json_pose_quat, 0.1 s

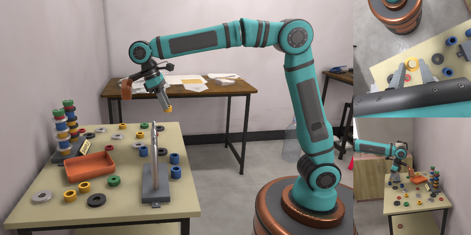R 715 -8 163, -40 6 -91, 14 99 0, 32. Camera 669 1002 489, 0 -94 -35, -100 0 -1
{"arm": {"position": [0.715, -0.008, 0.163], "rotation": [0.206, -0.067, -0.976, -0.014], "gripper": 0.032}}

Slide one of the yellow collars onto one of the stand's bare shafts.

{"arm": {"position": [0.719, 0.044, 0.206], "rotation": [0.206, -0.102, -0.973, -0.021], "gripper": 0.023}}
